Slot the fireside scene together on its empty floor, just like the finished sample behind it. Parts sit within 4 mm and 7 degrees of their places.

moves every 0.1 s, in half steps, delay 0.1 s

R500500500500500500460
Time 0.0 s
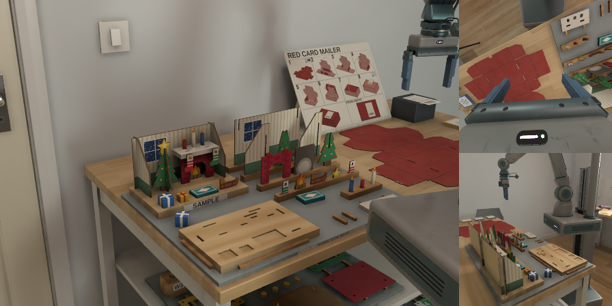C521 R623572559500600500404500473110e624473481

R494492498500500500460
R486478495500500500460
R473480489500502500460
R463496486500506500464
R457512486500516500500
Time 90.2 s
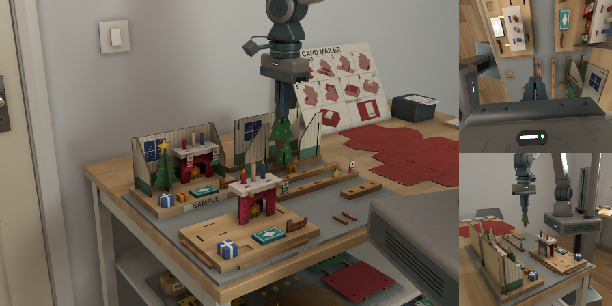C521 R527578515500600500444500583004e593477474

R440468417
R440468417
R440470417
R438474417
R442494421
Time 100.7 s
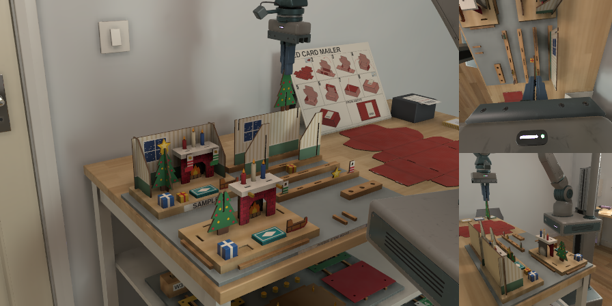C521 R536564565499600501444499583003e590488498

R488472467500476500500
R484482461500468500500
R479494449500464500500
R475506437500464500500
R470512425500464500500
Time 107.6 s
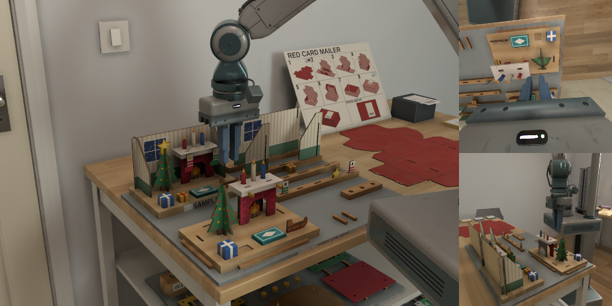C521 R500590483499600500417499444013e575487477

R545512594500506500500
R547518592500506498500
R547520592500506498500
R545518594500506500500
R545518594500504500500
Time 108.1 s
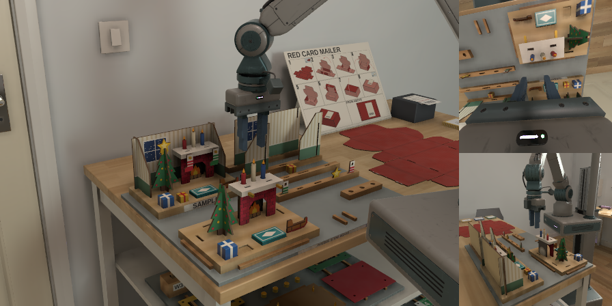C521 R513594508500600500414500449035e583486486

R547518592500504500500e522510545
R547518592500506500500
R547518594
R545520592500504500500
R545520592500506500500
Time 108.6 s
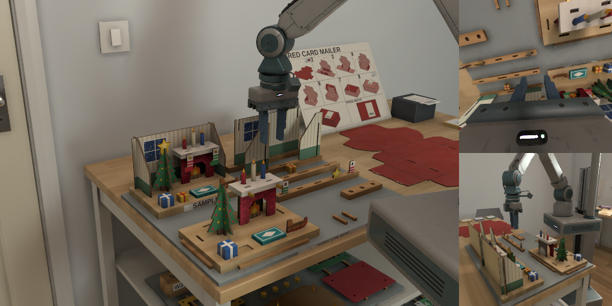C521 R526599533499600500412499453035e589489497

R545518594500506500500
R545522592502506500500
R545530588502506500500
R538546578500506500500
R529566565
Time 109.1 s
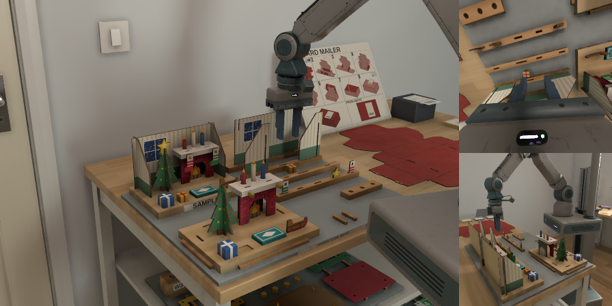C521 R538606558499600500409499458035e593495509

R520576543
R509572520
R502558504
R500540498
R500520500
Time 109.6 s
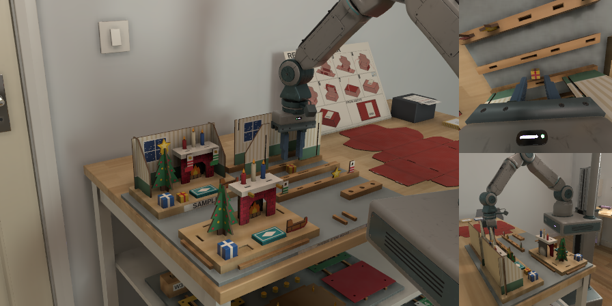C521 R542624565499600500409499459035e591506520

R500508500
hold
hold
hold
R500514500
R500528500
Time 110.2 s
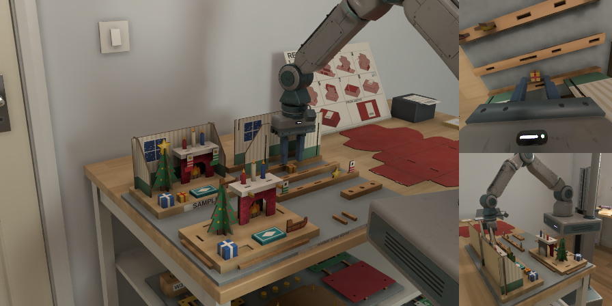C521 R542626565499600500409499459035e590508521

R500530500
R500522500
R500510500
hold
hold
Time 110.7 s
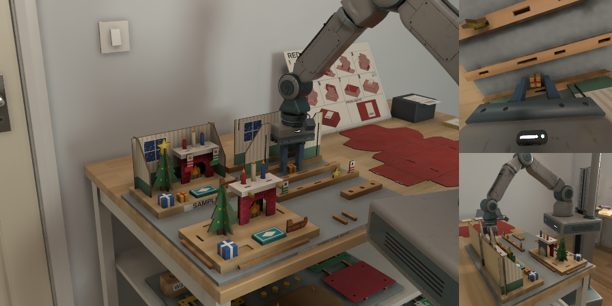C521 R542632565499600500409499459035e588511522

R500500498500500500479
hold
hold
hold
R502490500500500500493
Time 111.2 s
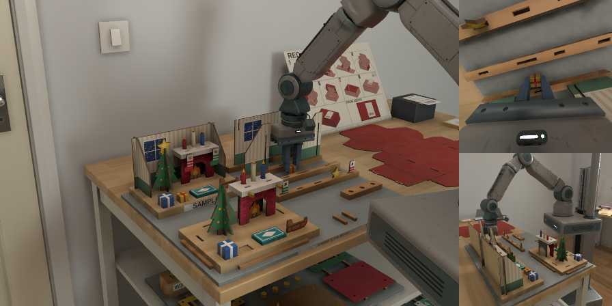C521 R542632565499600500409499459020e588511522

R502474500
R500446500
R500418500
R500402492
R495398480
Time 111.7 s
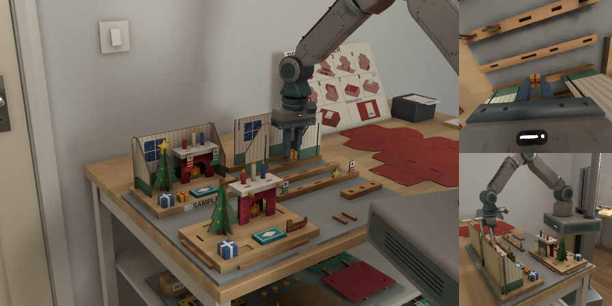C521 R542618565499600500409499459020e591505519

R488406463500498500500
R481420441
R476442421500496498500e509456449
R471466407500494500500
R469482401498494500500
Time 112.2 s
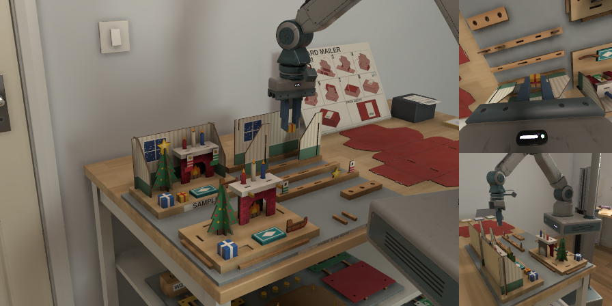C521 R537597550499600501410500456020e595491505

R469488399498496500500
R469490399500496500500
R469490397500494500500
R469490397
R469490399498496500500
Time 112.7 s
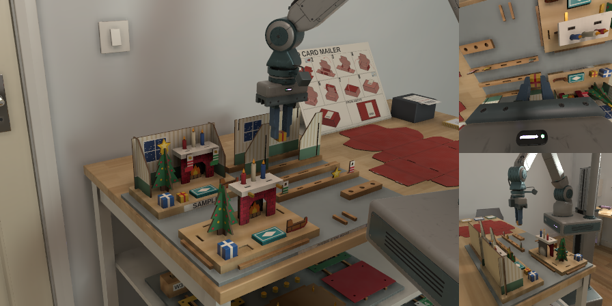C521 R528594522499600500412500452020e593484492

R469490399500494500500
R469490397500494500500
R469490397
R469490399498496500500
R469490399498494500500
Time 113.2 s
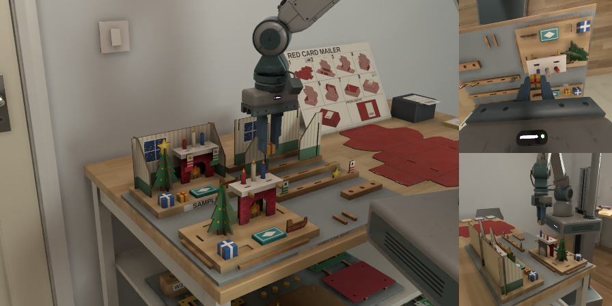C521 R519591495500600500414500449020e590480481

R469490399500494500500
R469500401500496500500
R469518405500494500500
R474546419
R481574439
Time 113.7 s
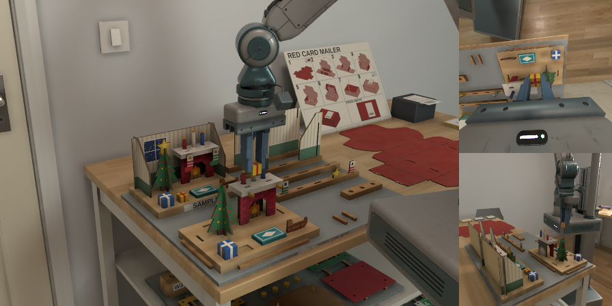C521 R510593468500600500417500444020e583481473

R488594463
R495602480
R498596492
R500580498
R502560500
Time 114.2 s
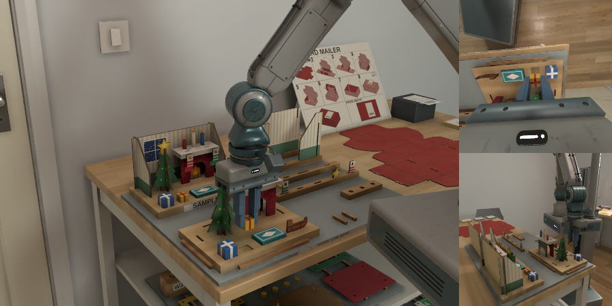C521 R508618460500600500417500444020e567492471

R502540502
R500522500
hold
hold
hold
hold
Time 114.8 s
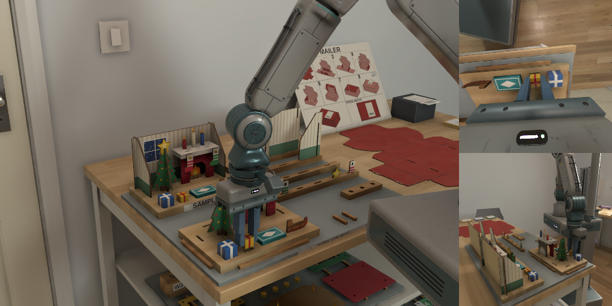C521 R508625460500600500417500444020e561497471

hold
R500504502
R500510504502500502500
R500512502
R500510500
R500508500
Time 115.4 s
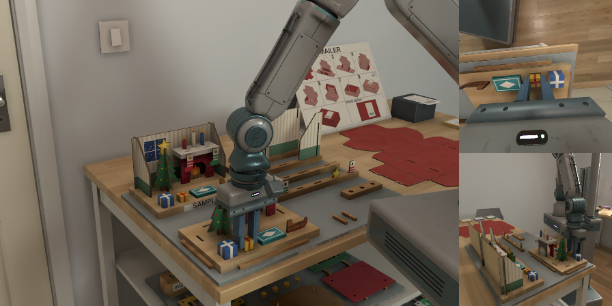C521 R508627461499600501417499444020e560498471

R500508500
R500508500
R500508500
R500506500
R500502500
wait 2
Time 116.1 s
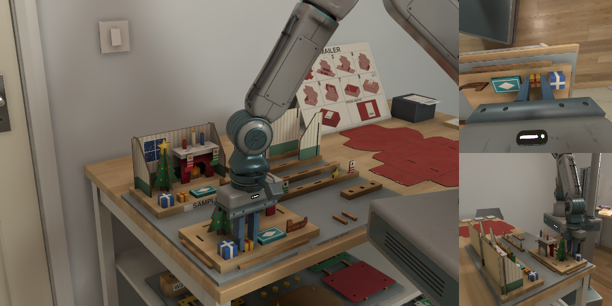C521 R508628461499600501417499444020e559498471

R500502500500500500510
hold
hold
hold
R500486500e508494508
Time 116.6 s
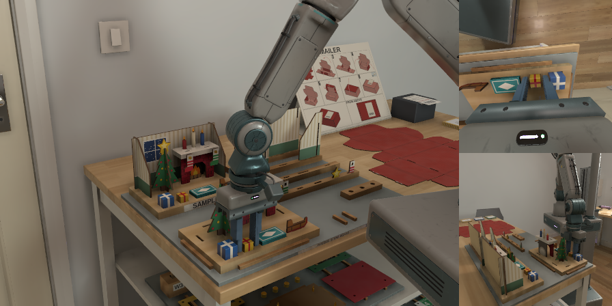C521 R508629461499600501417499444030e559499471

R500466500
R502438502
R504414502
R506404510
R513406517
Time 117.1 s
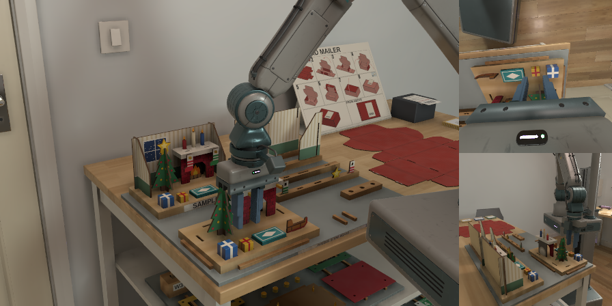C521 R508613461499600501417499444030e567492472

R517424525
R521450529
R522472531500510498500
R520484531500524500500
R524494537500534500500
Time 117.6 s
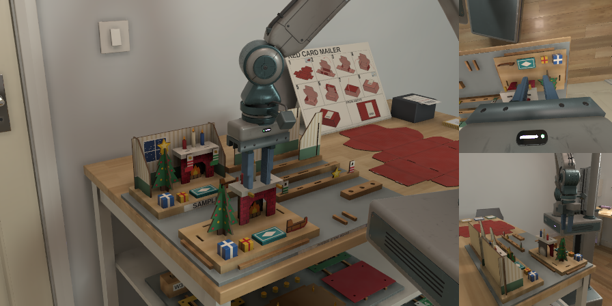C521 R513598469499600501414500448030e580483472

R532502546500536500500
R539508558500536500486
R545514568500536500500
R550516572500536500500
R550516574500536500500
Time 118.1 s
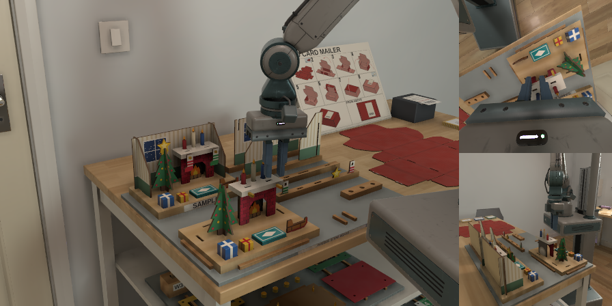C521 R523600483499600501402499480016e586480474

R550518572500536500500
R550518572500538500500
R548518572500538500500
R550516572500536498500
R550518574500536500500
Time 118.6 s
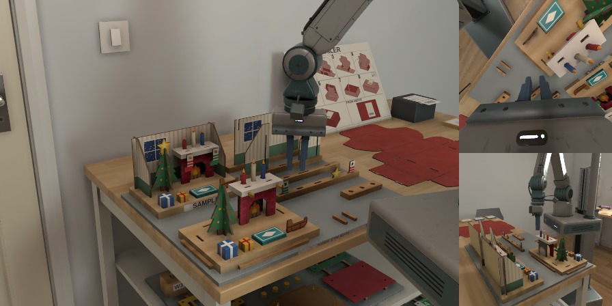C521 R537605503499600501401499515016e591480479

R550518574500536500500
R550516572500536500500
R548516572500536500500
R548518572500536500500
R548518574500536500500
